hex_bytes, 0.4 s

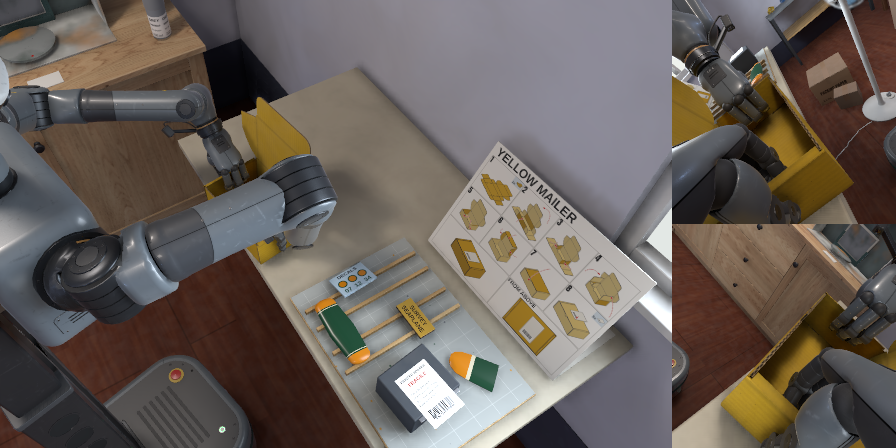R -143 1140 782, 11 99 -8, -71 14 70, 3, tips 18 24 125, 23 43 112, 6 43 108, -12 40 104. L -273 1121 947, 3 100 1, -64 1 77, 4, tips 17 -35 123, 24 -55 122, 6 -56 121, -13 -56 118. Base. Camera 2019, 0 81 59, 100 0 0

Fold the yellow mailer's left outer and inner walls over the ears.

80A80482A800800800FE98008008008008008008008008008008008008057F58D85EB808812FFD8008008007FB80D7FF800800800800800800800800800
